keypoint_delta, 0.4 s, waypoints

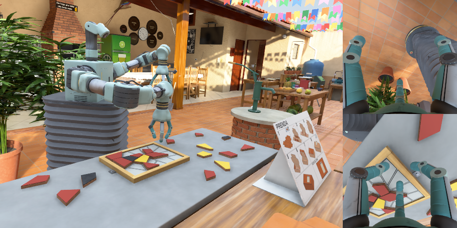R -30 393 1141, 0 100 2, 92 1 -40, 51, tips 0 -33 147, 29 17 147, -29 16 147. L -54 202 1605, 0 100 0, 19 0 -98, 142, tips 0 82 147, 71 -41 147, -71 -41 147. Base. Camera 454, 1 23 97, 100 -6 0

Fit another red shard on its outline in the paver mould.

R550511592490501453507501540t500501500i500500500m500500500 L499500501501500499501500499 B500500500
